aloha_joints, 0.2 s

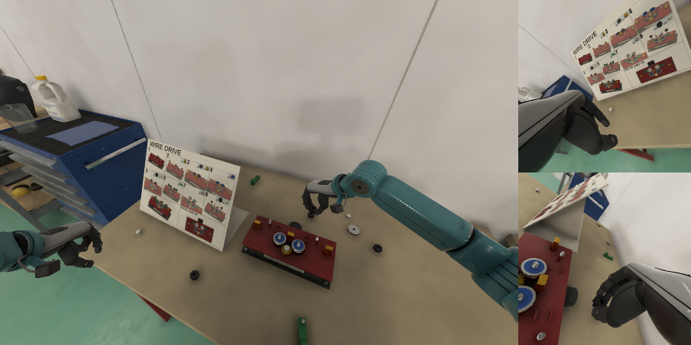R joints 45 47 -42 105 51 -68 15, 519 -232 136, 1 -1 -100, 90 44 1, 17, tips 15 31 124, 24 63 125, 7 63 125. L joints 52 89 -63 129 49 -52 54, 407 371 163, 0 0 -100, -100 0 0, 9, tips 15 -30 124, 15 -64 125, 6 -43 74. Torso joints 381. Base. Camera 131 -9 600, 79 -9 -61, -11 -99 0
[0.903, 1.556, -1.102, 2.251, 0.863, -0.914, 0.945, 0.09, 0.015, -0.030, 0.124, 0.015, -0.064, 0.125, 0.006, -0.043, 0.074, 0.778, 0.821, -0.727, 1.835, 0.890, -1.188, 0.261, 0.18, 0.015, 0.031, 0.124, 0.024, 0.063, 0.125, 0.007, 0.063, 0.125, 0.381, 0.000, 0.000, 0.000]

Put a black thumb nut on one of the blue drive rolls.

[0.903, 1.556, -1.102, 2.251, 0.863, -0.914, 0.944, 0.09, 0.015, -0.030, 0.124, 0.015, -0.064, 0.125, 0.006, -0.044, 0.074, 0.806, 0.787, -0.757, 1.901, 0.964, -1.221, 0.177, 0.02, 0.017, 0.055, 0.115, 0.022, 0.052, 0.121, 0.006, 0.053, 0.120, 0.380, 0.000, 0.000, 0.000]
